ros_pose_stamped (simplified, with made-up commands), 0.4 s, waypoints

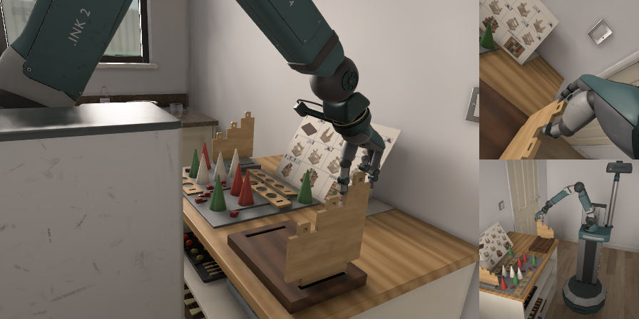R 80 -552 227, -1 0 -100, 2 -100 0, 39, tips 15 8 125, 15 81 125, 6 45 62. Base. Camera -364 -44 473, 84 -45 -31, -46 -89 4
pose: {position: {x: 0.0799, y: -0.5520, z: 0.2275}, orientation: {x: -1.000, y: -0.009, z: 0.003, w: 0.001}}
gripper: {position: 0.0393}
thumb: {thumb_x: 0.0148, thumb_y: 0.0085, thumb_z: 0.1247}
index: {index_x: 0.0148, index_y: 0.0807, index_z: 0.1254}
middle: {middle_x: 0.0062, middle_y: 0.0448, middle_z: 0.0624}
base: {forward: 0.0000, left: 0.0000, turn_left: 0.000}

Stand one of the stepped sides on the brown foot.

pose: {position: {x: 0.0795, y: -0.5519, z: 0.2218}, orientation: {x: -1.000, y: -0.007, z: 0.005, w: 0.003}}
gripper: {position: 0.0243}
thumb: {thumb_x: 0.0174, thumb_y: 0.0410, thumb_z: 0.1187}
index: {index_x: 0.0184, index_y: 0.0490, index_z: 0.1175}
